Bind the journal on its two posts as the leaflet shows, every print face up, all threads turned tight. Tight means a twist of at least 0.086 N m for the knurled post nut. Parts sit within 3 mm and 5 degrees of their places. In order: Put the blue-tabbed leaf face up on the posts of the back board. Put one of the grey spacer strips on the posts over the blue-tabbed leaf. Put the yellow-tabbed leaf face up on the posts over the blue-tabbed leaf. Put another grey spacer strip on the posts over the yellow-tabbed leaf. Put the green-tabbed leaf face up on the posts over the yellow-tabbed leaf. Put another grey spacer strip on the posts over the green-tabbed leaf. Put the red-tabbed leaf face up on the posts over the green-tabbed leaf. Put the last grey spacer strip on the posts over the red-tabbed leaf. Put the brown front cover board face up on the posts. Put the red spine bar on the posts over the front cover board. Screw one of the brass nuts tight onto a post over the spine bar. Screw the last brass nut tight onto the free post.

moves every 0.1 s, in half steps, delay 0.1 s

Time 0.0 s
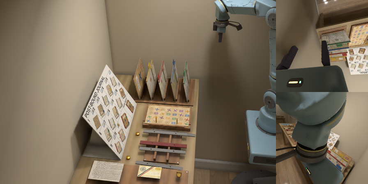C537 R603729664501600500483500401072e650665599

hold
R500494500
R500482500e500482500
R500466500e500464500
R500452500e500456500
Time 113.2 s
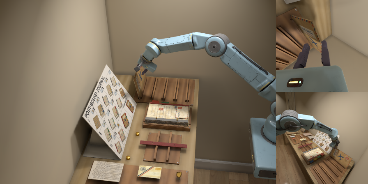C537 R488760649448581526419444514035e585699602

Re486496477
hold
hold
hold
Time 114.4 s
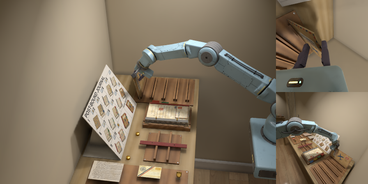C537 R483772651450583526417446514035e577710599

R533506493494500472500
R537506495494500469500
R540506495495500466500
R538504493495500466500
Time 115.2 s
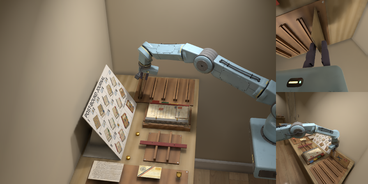C537 R496773648486597520403482517017e573717596

hold
R500500500500500500483
hold
hold
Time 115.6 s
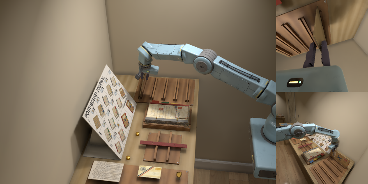C537 R496774648487597520403484517016e572717596

hold
hold
hold
hold
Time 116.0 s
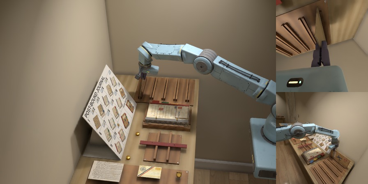C537 R496774648487597520403484517002e572717596

hold
R500486500
R503470500
R507452499500500500500
R509442492
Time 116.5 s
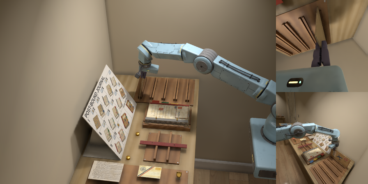C537 R497770648487597520403484517002e573716596

R504442462499504499500
R500454429499512496500
R507474414496534493500
R519492414492556489500
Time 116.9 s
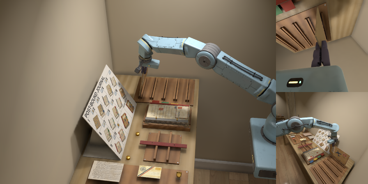C537 R498759640489597520403485521002e574705590

R527500414489566486500
R529502412487568484500
R529500412487570484500
R529502412489572483500
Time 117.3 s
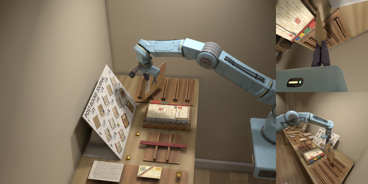C537 R503758618508599512427498569002e572697576

R527502414489570483500
R524504417489566486500
R517518444492544491500
R509532475496520496500
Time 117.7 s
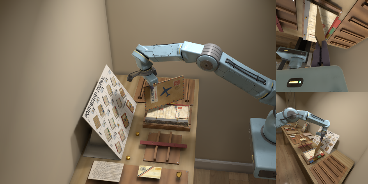C537 R508758602520598498466509594002e571695570

R501530493
R499516499
R500506500
hold
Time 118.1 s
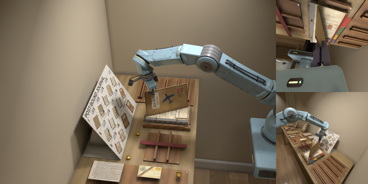C537 R509763598522597494475511596002e570696568

hold
R501506501499500501512
hold
hold
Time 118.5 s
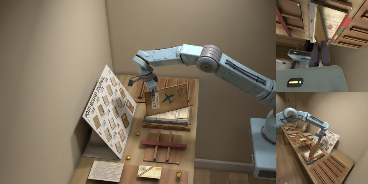C537 R510764598522597494475512596012e570696568

hold
R500500500494500500500
R501500501487500501500
R514500506483502508500
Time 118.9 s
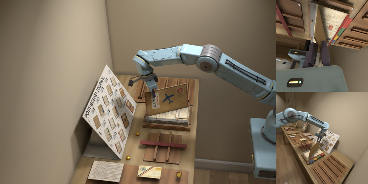C537 R510764598521597491475515596018e570696569

R532498510479506518500
R549494513481508527500
R559494517487508532500e576416529
R565496517490508532500
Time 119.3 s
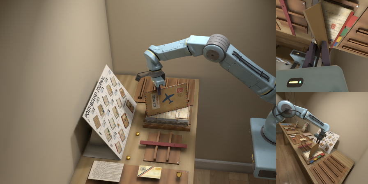C537 R518764601506597477475524594018e578687575

R573496523491508528500
R576496523494506525500
R578496522494506525500
R575496522491508528500
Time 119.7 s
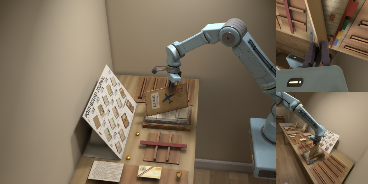C537 R534763605483595472475523594018e595672580

R561496519489510534500
R545496514487510541500
R528496509487512547500
R516496507488512551500
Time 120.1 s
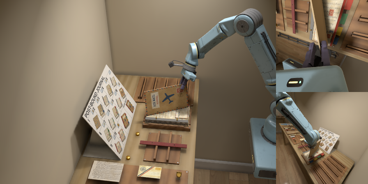C537 R546763608456583467475524594018e612664587

R510496504490512552500
R507494504491510551500
R504494504496510549500e558530572
R503494503498508549500
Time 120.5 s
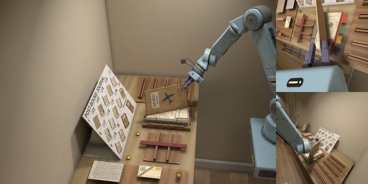C537 R548762609423554468474520595018e629668604

R506494503500508548500
R501494501500506540500
R501496501501504527500
R501498501500502514500
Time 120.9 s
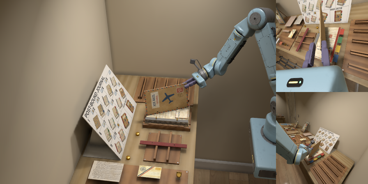C537 R549761609409531471474513596018e635674613

R500500500499502504482
R500500500500500500500
hold
R500500500
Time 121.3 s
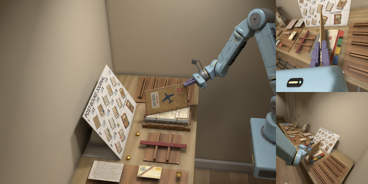C537 R549760610408528472475512596003e636676615

hold
hold
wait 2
R500486503492502500500e510496499
R500474508483504500500e516492496
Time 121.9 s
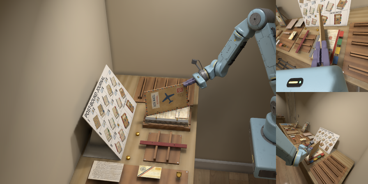C537 R549760610408528472475512596002e636676615

R503478511469508500500e514500503
R503492514455512500500e511514517
R503508517446514500500e508530531
R506522517442516498500e508542540
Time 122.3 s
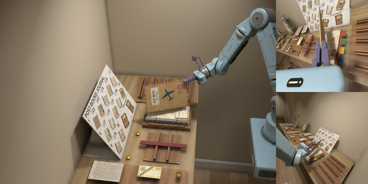C537 R549757612407522472480534592002e638676616

R508532514441516500500
R508538509441516500500
R508550500439516498500
R511560492441516497500
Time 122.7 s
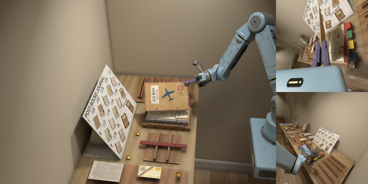C537 R551763615404511476491571569002e640686625

R514568486442516498500
R513570482441516500500e504598552
R511568483443516500500e507598547
R511562486452512500500e504588535
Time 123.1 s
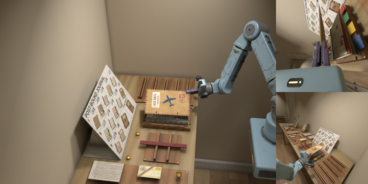C537 R553779612401502486499597526002e640710638

R507546490470508498500e500562520
R501526496489502500500
R501510499
hold
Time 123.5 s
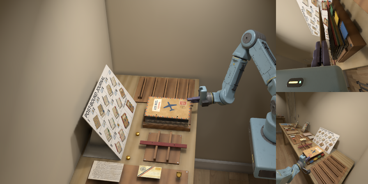C537 R555787610400501491500600507002e640718641

hold
hold
R496500499497500500500
R493500499
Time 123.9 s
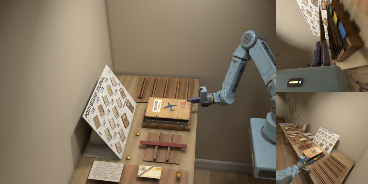C537 R555788610400501491500600507002e640719641

hold
hold
hold
R501506499
R501510499500498500500
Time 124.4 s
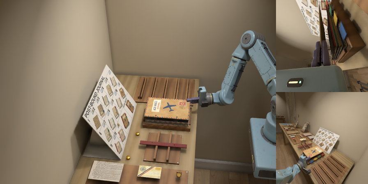C537 R554788610400501491500600506002e639719641

R500510500
R500510500
R500508500
R500506500
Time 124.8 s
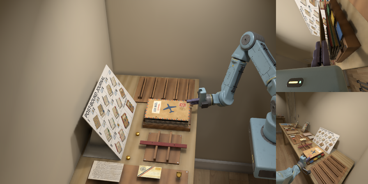C537 R554790610401501490500600506002e639721642

R500502500
hold
hold
R500498500504500499500
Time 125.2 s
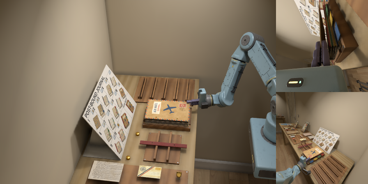C537 R554791610401501490500600506002e639721642

R500496500510500499500
R501494499510500499500
R501496499510500499510
R499498499506500500508
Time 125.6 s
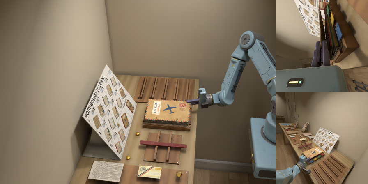C537 R554790609401503490502599514005e638719641

hold
R500500500500500500500
hold
hold
